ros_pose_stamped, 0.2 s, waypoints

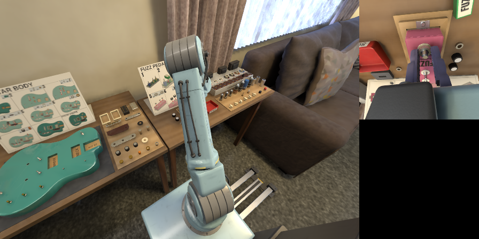R 451 -265 867, 0 1 -100, -14 99 1, 18. Camera 7 142 1447, 58 -37 -73, -54 -84 0
pose: {position: {x: 0.4506, y: -0.2648, z: 0.8669}, orientation: {x: -0.070, y: 0.998, z: 0.004, w: 0.000}}
gripper: {position: 0.0181}

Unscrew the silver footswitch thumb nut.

pose: {position: {x: 0.4520, y: -0.2645, z: 0.8669}, orientation: {x: -0.187, y: 0.982, z: 0.004, w: 0.000}}
gripper: {position: 0.0003}
